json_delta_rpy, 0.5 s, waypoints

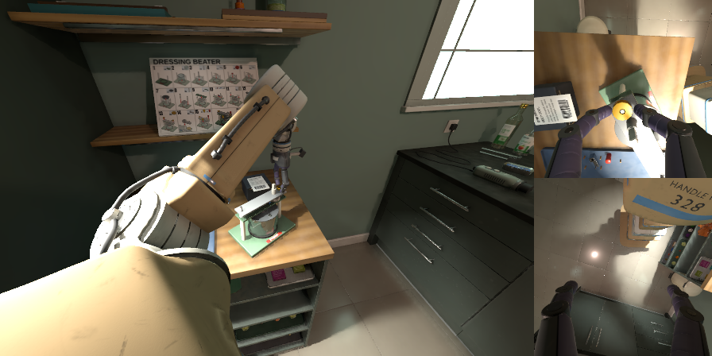R 256 -203 425, 0 0 -100, 0 100 0, 126, tips 0 -74 146, 0 74 147. L 398 580 168, 0 0 -100, -22 -98 0, 31, tips 0 24 146, 0 -24 146. Base. Head 61 31. Camera 63 80 567, 42 75 -52, 87 -49 0

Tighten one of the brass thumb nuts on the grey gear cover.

{"right": {"position": {"x": 0.2, "y": 0.0, "z": 0.0}, "rotation": {"roll": 0.0, "pitch": -0.1, "yaw": 0.0}, "index": {"index_x": 0.0, "index_y": -0.1, "index_z": 0.0}}, "left": {"position": {"x": -0.5, "y": 0.1, "z": -0.9}, "rotation": {"roll": -0.1, "pitch": -0.2, "yaw": 59.6}, "grip": 0.19, "thumb": {"thumb_x": 0.0, "thumb_y": -2.2, "thumb_z": -1.0}, "index": {"index_x": 0.0, "index_y": 3.9, "index_z": -1.0}}, "base": {"forward": 0.2, "left": -0.1, "turn_left": 0.0}, "head": {"pan": 0.0, "tilt": -0.2}}
